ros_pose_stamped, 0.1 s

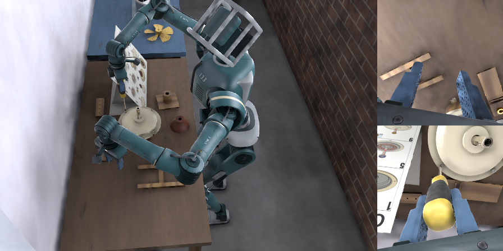R 480 -37 265, 0 1 -100, -39 92 1, 29. L 455 391 282, 0 -1 -100, 81 -58 1, 46. Base. Camera 221 1126 1371, -3 -64 -76, -100 1 3
right_pose: {position: {x: 0.4803, y: -0.0366, z: 0.2647}, orientation: {x: -0.199, y: 0.980, z: 0.003, w: 0.003}}
right_gripper: {position: 0.0287}
left_pose: {position: {x: 0.4548, y: 0.3908, z: 0.2816}, orientation: {x: 0.889, y: 0.458, z: -0.001, w: 0.004}}
left_gripper: {position: 0.0457}
base: {forward: 0.0000, left: 0.0000, turn_left: 0.000}

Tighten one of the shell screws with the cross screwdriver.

right_pose: {position: {x: 0.4801, y: -0.0381, z: 0.2597}, orientation: {x: 0.053, y: 0.999, z: 0.006, w: 0.002}}
right_gripper: {position: 0.0000}
left_pose: {position: {x: 0.4554, y: 0.3910, z: 0.2811}, orientation: {x: 0.889, y: 0.458, z: -0.001, w: 0.004}}
base: {forward: 0.0000, left: 0.0001, turn_left: 0.000}
